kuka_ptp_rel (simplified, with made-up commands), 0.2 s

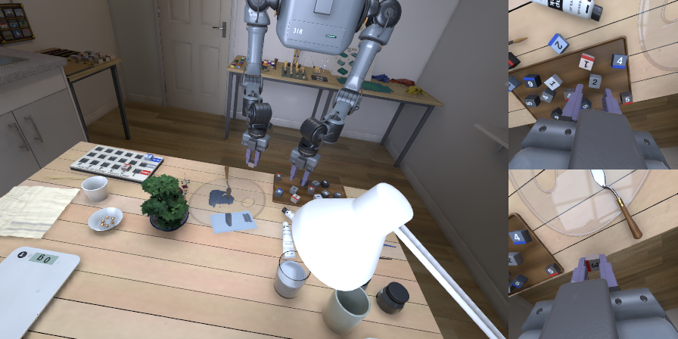R joints -3 -2 -6 100 -20 -98 42, 408 -165 72, 0 0 -100, -27 -96 0, 24. L joints 17 -8 -19 74 -35 -94 29, 475 20 71, 0 0 -100, -45 -89 0, 38. Torso joints 521. Base. Camera 1198 -146 616, -80 -1 -59, -10 99 13

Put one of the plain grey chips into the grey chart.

R: PTP_REL {A1 -0.04, A2 -0.29, A3 1.25, A4 0.05, A5 -1.08, A6 -0.03, A7 -2.50}
R: GRIP(0.2)
L: PTP_REL {A1 0.52, A2 -0.28, A3 -0.54, A4 -0.76, A5 0.36, A6 0.24, A7 0.26}
